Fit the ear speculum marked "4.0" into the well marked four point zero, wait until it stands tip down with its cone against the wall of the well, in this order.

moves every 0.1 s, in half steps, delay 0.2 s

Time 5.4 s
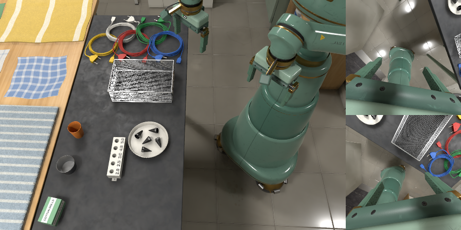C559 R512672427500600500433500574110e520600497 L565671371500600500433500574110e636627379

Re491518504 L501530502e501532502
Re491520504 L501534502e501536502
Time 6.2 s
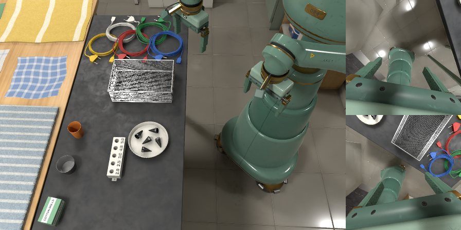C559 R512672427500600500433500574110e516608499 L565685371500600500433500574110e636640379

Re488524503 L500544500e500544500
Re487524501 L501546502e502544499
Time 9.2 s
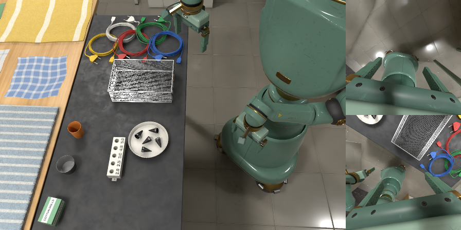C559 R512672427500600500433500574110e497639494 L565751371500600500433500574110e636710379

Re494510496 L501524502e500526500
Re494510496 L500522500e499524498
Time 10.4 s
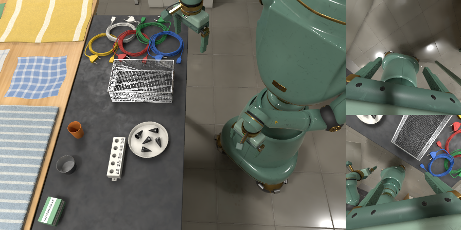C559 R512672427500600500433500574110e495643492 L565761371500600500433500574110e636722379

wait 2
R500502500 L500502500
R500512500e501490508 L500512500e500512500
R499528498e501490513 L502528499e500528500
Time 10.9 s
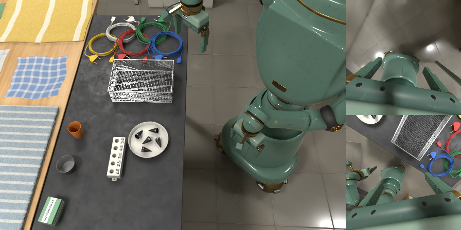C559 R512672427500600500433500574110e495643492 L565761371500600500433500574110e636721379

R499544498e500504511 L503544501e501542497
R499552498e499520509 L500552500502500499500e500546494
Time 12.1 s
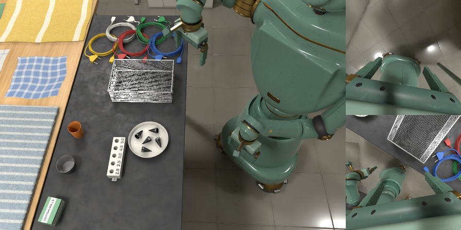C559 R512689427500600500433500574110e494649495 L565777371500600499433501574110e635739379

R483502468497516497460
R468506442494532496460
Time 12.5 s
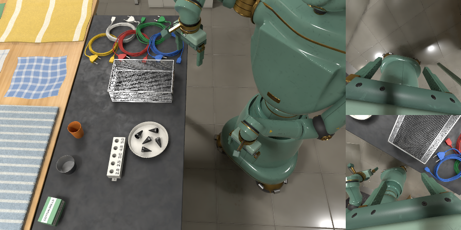C559 R510689423502600499439502579068e492649491 L565777371500600499433501574110e635739379

R442514392489564489500
R445514399489566489500
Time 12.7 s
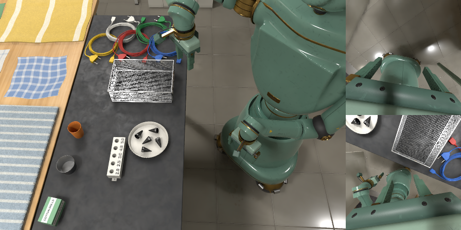C559 R506690416503600497450504586039e491649487 L565777371500600499433501574110e635739379

R447516405489566487500
R454518411490564487500
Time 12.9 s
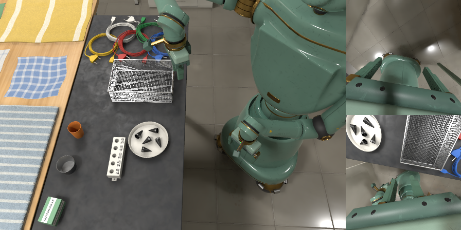C559 R499691402506599492477509597034e489649476 L565778371500600499433501574110e635739379

R457522418492564486500
R462524425492562484500
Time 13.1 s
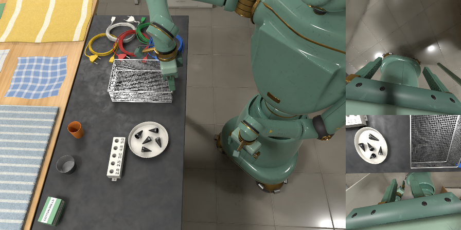C559 R495693394508599489494512599034e488649473 L565777371500600499433501574110e635739379

R464526430493564481500
R469526437495564481500
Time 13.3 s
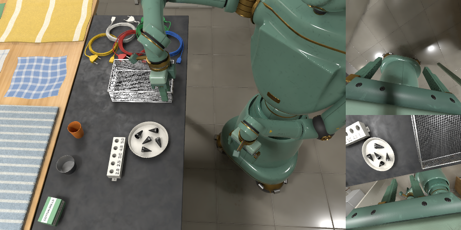C559 R489696384511598484523514596034e488651464 L565778371500600499433501574110e635739379

R471528443495564481500
R476532449496562478500
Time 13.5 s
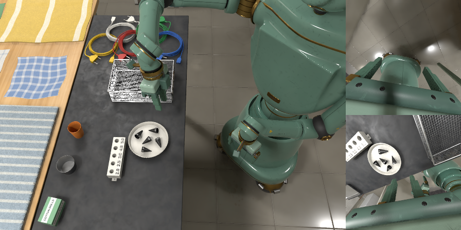C559 R485699377514597479545513588034e488652459 L565778371500600499433501574110e635739379

R481536458497562475500
R484538465498552479500
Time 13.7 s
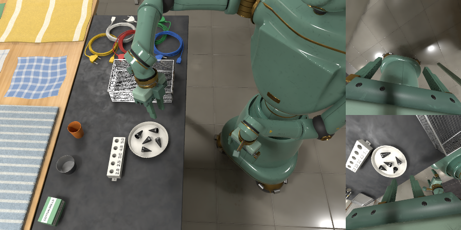C559 R483701372515596476560511579034e488653457 L565778371500600499433501574110e635739379

R489542472499536486500
R496540478498520494500
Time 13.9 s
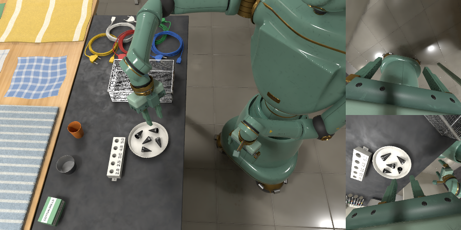C559 R481705368518594472577505564034e488655454 L565778371500600499433501574110e635739379

R499530487
R500514496
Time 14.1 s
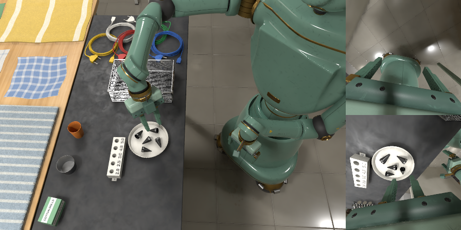C559 R480710364519593469586500551034e489658451 L565778371500600499433501574110e635739379

R500506500
hold
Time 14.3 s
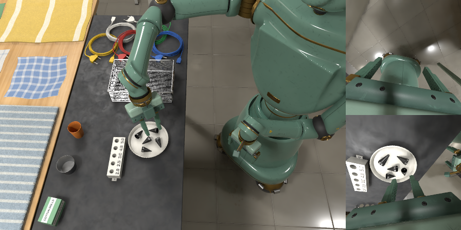C559 R480712363519593468587500550034e489659451 L565778371500600499433501574110e635739379

R500500500
hold
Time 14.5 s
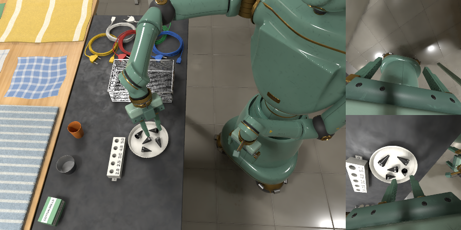C559 R480713363518593468587500550034e489659451 L565778371500600499433501574110e635739379

hold
R505510496
R510522492
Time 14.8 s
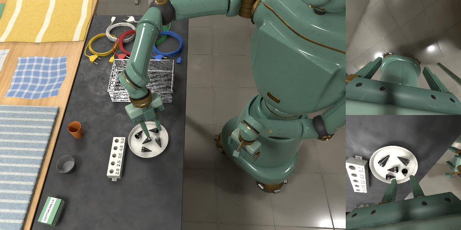C559 R480713363518593468587500550034e489659451 L565778371500600499433501574110e635739379

R512530487
R511532485499500498500
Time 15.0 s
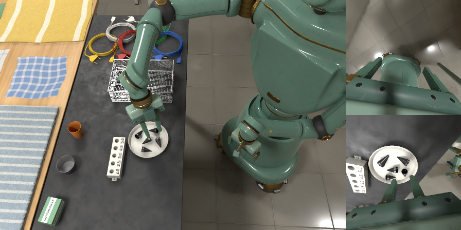C559 R480716362518593468587500550034e489660450 L565778371500600499433501574110e635739379

R510532487
R507528491
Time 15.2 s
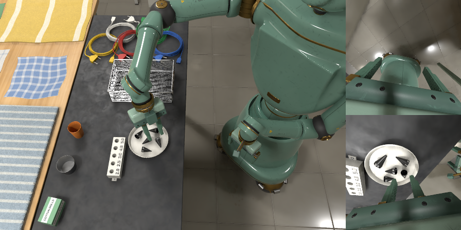C559 R482719360519593468587500550034e489662448 L565778371500600499433501574110e635739379

R506520493
R503512497
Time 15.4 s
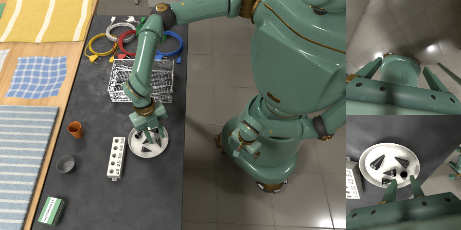C559 R482722359519593468587499550034e489664447 L565778371500600499433501574110e635739379

hold
R500502500
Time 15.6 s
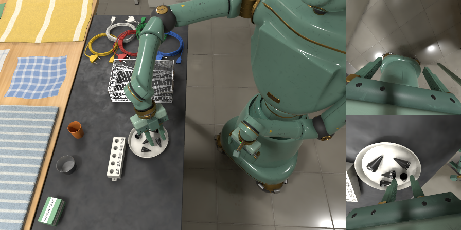C559 R483724359519593467587499550034e490664447 L565778371500600499433501574110e635739379

hold
hold
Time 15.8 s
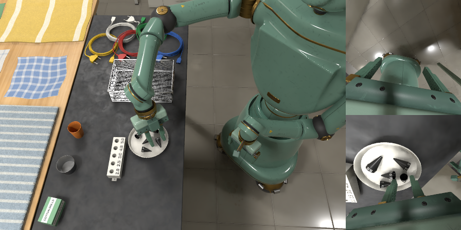C559 R483724359519593467587500550034e490665447 L565778371500600499433501574110e635739379

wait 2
R503498501
hold
R501496502
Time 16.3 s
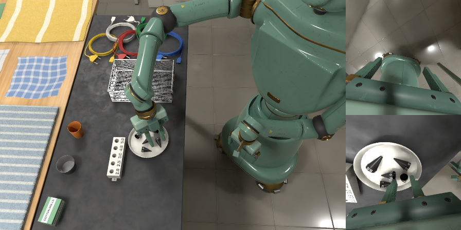C559 R483724359519593467587500550034e490665447 L565778371500600499433501574110e635739379

hold
hold
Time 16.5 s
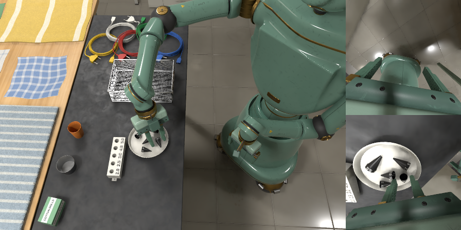C559 R483724359519593467587500550034e490665447 L565778371500600499433501574110e635739379

hold
R502500499500500500481
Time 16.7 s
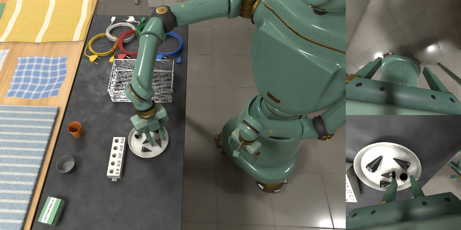C559 R483724359519593467587500550034e490665447 L565778371500600499433501574110e635739379

hold
hold
hold
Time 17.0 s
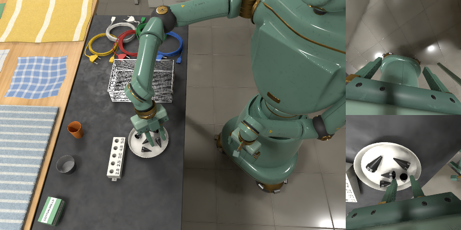C559 R483724359519593467587500550019e490665447 L565778371500600499433501574110e635739379

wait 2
R501484502501500502500
R498468501500496504500
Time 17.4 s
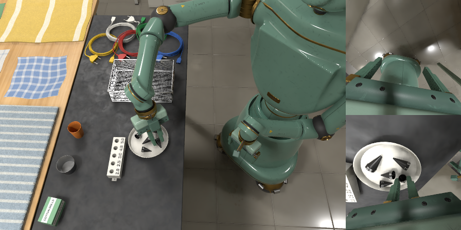C559 R483724359519593467587500550019e490665447 L565778371500600499433501574110e635739379

R496454500500480517500
R494452500501462530500
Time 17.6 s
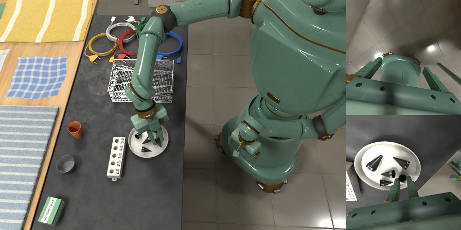C559 R483722359518593468587500550019e490664447 L565778371500600499433501574110e635739379

R486456497502450538500
R474466495504448542500
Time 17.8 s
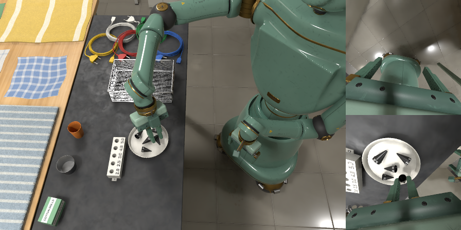C559 R482716359513594470578509561019e490660447 L565778371500600499433501574110e635739379

R463474493505446541500
R451480491509446539500
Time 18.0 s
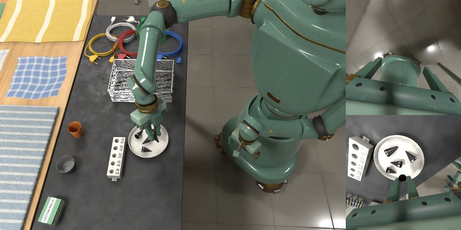C559 R479712358504596472563519575019e490658445 L565778371500600499433501574110e635739379

R439484487512446541500
R431490484514446540500
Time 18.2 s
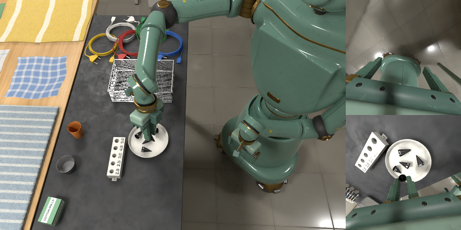C559 R474710357496597475544524586019e491657442 L565778371500600499433501574110e635739379

R425496484517446538500
R416502484519444538500
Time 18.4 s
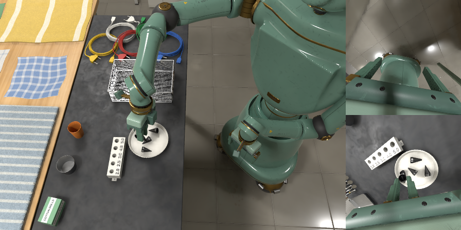C559 R469709356489597477528525593019e492657440 L565778371500600499433501574110e635739379

R416506484523446536500
R423510485525450535500
